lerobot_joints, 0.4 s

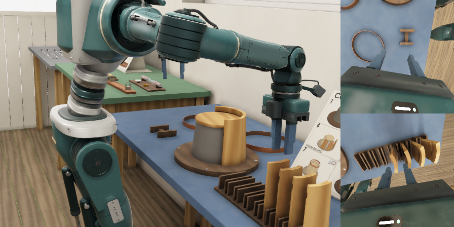R joints 92 100 -102 109 -98 80 10, 308 -528 997, 0 -8 -100, -1 -100 8, 33. L joints 92 62 -100 114 -81 72 -53, 401 219 1023, -4 -25 -97, -98 22 -1, 61. Torso joints 488. Base. Camera -355 -1211 1330, 45 85 -28, 89 -45 4
{"right_j1.pos": 91.6, "right_j2.pos": 100.5, "right_j3.pos": -102.3, "right_j4.pos": 108.9, "right_j5.pos": -98.2, "right_j6.pos": 80.5, "right_j7.pos": 10.3, "right_grip.pos": 30, "left_j1.pos": 92.5, "left_j2.pos": 62.0, "left_j3.pos": -100.5, "left_j4.pos": 114.3, "left_j5.pos": -81.1, "left_j6.pos": 72.4, "left_j7.pos": -52.9, "left_grip.pos": 55, "t1.pos": 488.4, "forward.pos": 0.0, "left.pos": 0.0, "turn_left.pos": 0.0}

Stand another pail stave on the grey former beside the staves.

{"right_j1.pos": 88.2, "right_j2.pos": 98.8, "right_j3.pos": -105.7, "right_j4.pos": 107.6, "right_j5.pos": -99.7, "right_j6.pos": 73.8, "right_j7.pos": 11.6, "right_grip.pos": 30, "left_j1.pos": 92.5, "left_j2.pos": 62.1, "left_j3.pos": -100.5, "left_j4.pos": 114.4, "left_j5.pos": -81.1, "left_j6.pos": 72.4, "left_j7.pos": -52.9, "left_grip.pos": 55, "t1.pos": 488.4, "forward.pos": 0.0, "left.pos": 0.0, "turn_left.pos": 0.0}
